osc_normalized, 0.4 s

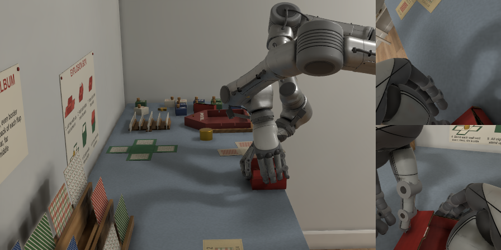R 551 15 28, 0 55 -83, 100 0 0, 92, tips 9 -7 134, 26 101 135, 6 102 135, -11 102 131. L 552 78 49, -21 -19 -96, 0 -98 20, 15, tips 16 -37 134, 25 -68 135, 6 -68 136, -11 -68 131. Base. Camera 736 1537 591, 2 -97 -26, -100 -2 -3

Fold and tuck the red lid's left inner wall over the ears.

[-0.003, -0.013, 0.003, 0.003, -0.001, 0.000, -0.48, 0.000, 0.000, 0.000, 0.000, 0.000, 0.000, 0.000, 0.000, 0.000, 0.000, 0.000, 0.000, -0.015, 0.007, -0.011, -0.296, -0.118, 0.045, 0.37, -0.003, 0.008, 0.000, 0.000, 0.000, 0.000, -0.003, 0.006, 0.002, 0.000, 0.007, 0.000, 0.000, 0.000, 0.000]
